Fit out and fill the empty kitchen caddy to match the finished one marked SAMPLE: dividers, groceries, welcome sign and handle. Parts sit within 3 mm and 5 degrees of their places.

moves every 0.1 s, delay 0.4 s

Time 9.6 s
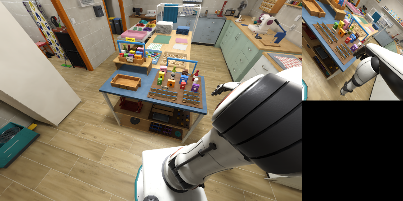C549 R613624352501600500491500600136t521485675i530648677m506649678r482650673l460647646e538529268

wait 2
Ri501500500m501500500r500485502l500497502
Ri503500500m502500500r501441491l502469509
Rm503500500r502416458l509424494
Ri503501500r503428424l511413455
Rr501467433l506444432
Rr501494464l502484451
Rr501500491l501501481
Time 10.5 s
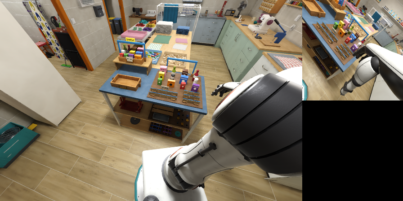C549 R613624352501600500491500600136t521485675i532648677m507649678r483609671l461628653e538529268

Rr501500497l500502495
Rl500502495 B501502499
Rr500500499l500501496 B504508496
B508516491
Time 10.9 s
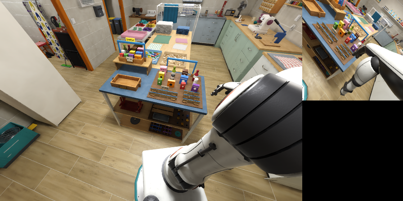C549 R613624352501600500491500600136t521484675i534648677m509649678r485557596l469554590e537529268

B513525487
B517532483
B520538479
B523544475
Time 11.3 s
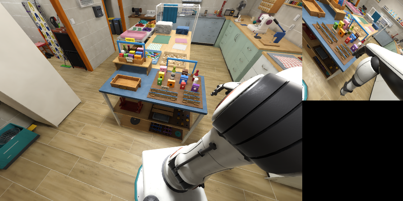C549 R613624352500600500491500600136t521484675i534648677m509649678r486557594l469556585e538529268

B525549473
R499500500 B528554470
B531558468
B533561467
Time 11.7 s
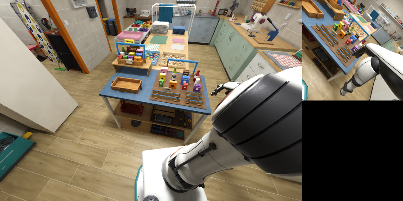C549 R613624352500600500491500600136t521484675i534648677m509649678r486557594l469556585e540529267

B533561467
B533561466
B533561466
B531559467
